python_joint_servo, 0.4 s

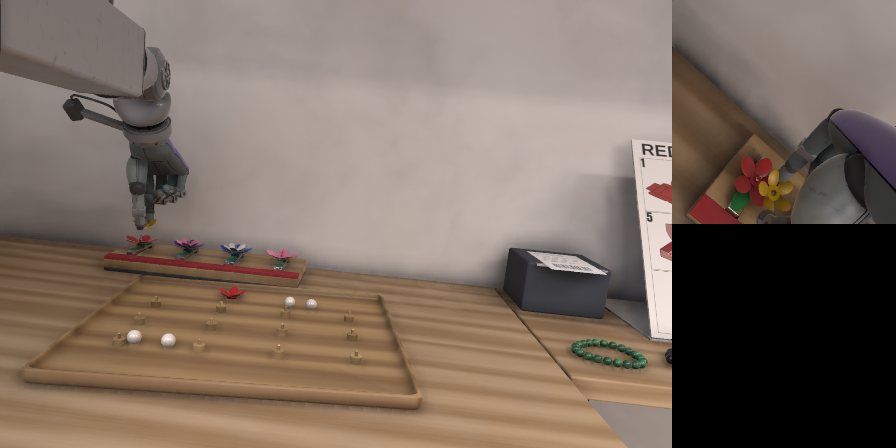R joints -15 88 279 -2 -55 3, 878 234 78, -6 -1 -100, 98 21 -6, 13, tips 15 23 122, 15 66 122, 6 35 84, -9 30 75, -18 32 67. Torso joints 627. Base. Camera 147 -200 225, 97 18 -16, 20 -98 9
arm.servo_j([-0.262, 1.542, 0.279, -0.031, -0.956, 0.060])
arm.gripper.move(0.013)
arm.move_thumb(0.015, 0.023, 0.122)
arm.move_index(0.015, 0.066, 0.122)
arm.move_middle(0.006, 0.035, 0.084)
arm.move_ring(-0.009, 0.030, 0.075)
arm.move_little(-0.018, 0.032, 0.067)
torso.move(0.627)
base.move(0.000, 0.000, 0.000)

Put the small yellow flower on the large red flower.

arm.servo_j([-0.281, 1.531, 0.293, -0.075, -0.942, 0.138])
arm.gripper.move(0.000)
arm.move_thumb(0.015, 0.026, 0.122)
arm.move_index(0.015, 0.063, 0.122)
arm.move_middle(0.006, 0.035, 0.083)
arm.move_little(-0.017, 0.032, 0.067)
